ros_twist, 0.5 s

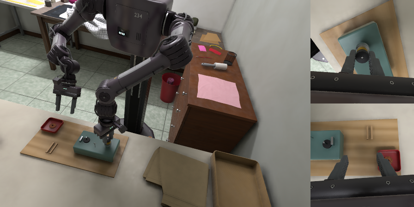R 455 -180 169, 53 10 -84, 18 -98 0, 60. L 491 66 119, 0 1 -100, 93 -36 0, 27. Camera 937 317 840, -73 -11 -67, -30 94 17

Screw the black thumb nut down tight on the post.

right_twist: {linear: {x: 0.000, y: 0.000, z: 0.000}, angular: {x: 0.00, y: 0.00, z: 0.00}}
right_gripper: {position: 0.060}
left_twist: {linear: {x: 0.001, y: 0.000, z: 0.022}, angular: {x: 0.00, y: 0.00, z: 0.00}}
left_gripper: {position: 0.044}
